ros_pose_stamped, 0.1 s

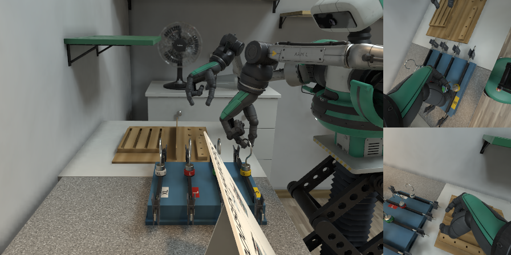R 484 -34 202, 1 47 -88, 100 -1 1, 20, tips 15 23 124, 15 71 125, 6 43 74, -10 40 66, -21 39 59. L 382 191 149, -31 19 -93, -79 50 36, 0, tips 16 -39 122, 17 -55 123, 6 -44 71, -10 -40 62, -21 -40 56. Base. Camera 553 926 421, -4 -95 -30, -100 4 2
right_pose: {position: {x: 0.4839, y: -0.0343, z: 0.2023}, orientation: {x: -0.689, y: -0.684, z: -0.173, w: 0.168}}
right_gripper: {position: 0.0195}
right_thumb: {thumb_x: 0.0145, thumb_y: 0.0228, thumb_z: 0.1239}
right_index: {index_x: 0.0152, index_y: 0.0715, index_z: 0.1254}
right_middle: {middle_x: 0.0062, middle_y: 0.0431, middle_z: 0.0744}
right_ring: {ring_x: -0.0099, ring_y: 0.0401, ring_z: 0.0659}
right_little: {little_x: -0.0215, little_y: 0.0391, little_z: 0.0593}
left_pose: {position: {x: 0.3819, y: 0.1906, z: 0.1489}, orientation: {x: 0.475, y: -0.860, z: -0.160, w: 0.090}}
left_gripper: {position: 0.0000}
left_thumb: {thumb_x: 0.0163, thumb_y: -0.0389, thumb_z: 0.1220}
left_index: {index_x: 0.0165, index_y: -0.0552, index_z: 0.1229}
left_middle: {middle_x: 0.0064, middle_y: -0.0438, middle_z: 0.0706}
left_ring: {ring_x: -0.0095, ring_y: -0.0403, ring_z: 0.0622}
left_little: {little_x: -0.0209, little_y: -0.0398, little_z: 0.0562}
base: {forward: 0.0000, left: 0.0000, turn_left: 0.000}

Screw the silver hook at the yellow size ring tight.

right_pose: {position: {x: 0.4838, y: -0.0345, z: 0.2024}, orientation: {x: -0.688, y: -0.684, z: -0.173, w: 0.169}}
right_gripper: {position: 0.0197}
right_thumb: {thumb_x: 0.0147, thumb_y: 0.0231, thumb_z: 0.1239}
right_index: {index_x: 0.0151, index_y: 0.0711, index_z: 0.1253}
right_middle: {middle_x: 0.0061, middle_y: 0.0433, middle_z: 0.0742}
right_ring: {ring_x: -0.0099, ring_y: 0.0403, ring_z: 0.0655}
right_little: {little_x: -0.0213, little_y: 0.0389, little_z: 0.0593}
left_pose: {position: {x: 0.3809, y: 0.1900, z: 0.1495}, orientation: {x: 0.224, y: -0.958, z: -0.175, w: 0.045}}
left_gripper: {position: 0.0013}
left_thumb: {thumb_x: 0.0153, thumb_y: -0.0339, thumb_z: 0.1230}
left_index: {index_x: 0.0157, index_y: -0.0584, index_z: 0.1235}
left_middle: {middle_x: 0.0064, middle_y: -0.0437, middle_z: 0.0683}
left_ring: {ring_x: -0.0097, ring_y: -0.0406, ring_z: 0.0608}
left_little: {little_x: -0.0210, little_y: -0.0394, little_z: 0.0549}
base: {forward: 0.0000, left: 0.0001, turn_left: 0.000}
